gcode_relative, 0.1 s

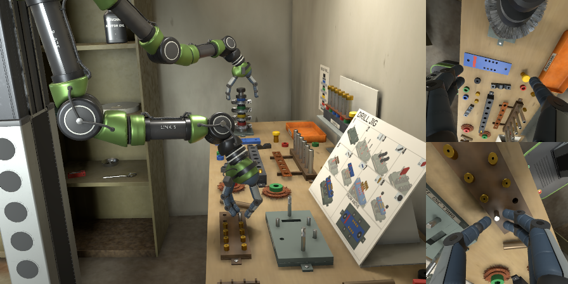R 509 -164 40, -4 2 -100, -87 50 5, 19, tips 0 -19 146, 12 18 147, -12 18 147. L 599 652 211, 0 0 -100, 99 12 0, 115, tips 0 67 146, 12 -65 147, -12 -65 147. Base. Camera 424 -1134 531, 2 96 -29, 100 -3 -4

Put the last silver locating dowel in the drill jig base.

T1 G91 G1 X0.0 Y0.0 Z0.0 A0.0 B0.0 C0.0 S16.6
T1 M100 (thumb) 0.0 3.4 0.0
T1 M100 (index) 0.0 -2.4 0.0
T1 M100 (middle) 0.0 -2.2 0.0
T2 G91 G1 X0.0 Y0.0 Z0.0 A0.0 B0.0 C0.0 S115.2
